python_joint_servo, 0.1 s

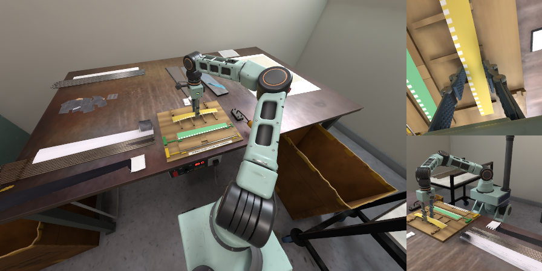R joints 45 68 81 82 -67 85 123, 600 -41 845, 0 0 -100, 100 1 0, 39. Torso joints 236. Base. Head -18 50. Camera -6 111 1368, 61 -20 -77, -31 -95 0
arm.servo_j([0.781, 1.184, 1.416, 1.427, -1.164, 1.480, 2.155])
arm.gripper.move(0.039)
torso.move(0.236)
base.move(0.000, 0.000, 0.000)
head.move(-0.315, 0.872)

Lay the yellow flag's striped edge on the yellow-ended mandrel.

arm.servo_j([0.813, 1.145, 1.464, 1.454, -1.136, 1.517, 2.165])
